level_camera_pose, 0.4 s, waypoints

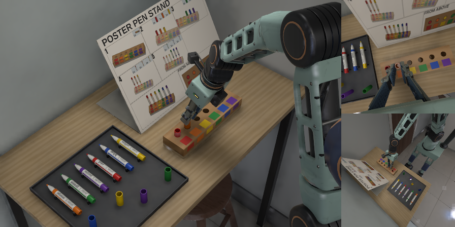R 56 972 938, -26 94 23, 66 0 75, 17. Camera 1067, 0 72 70, 100 0 0
R514743484474594523566500575017

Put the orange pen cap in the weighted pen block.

R514746484474594523566500575000
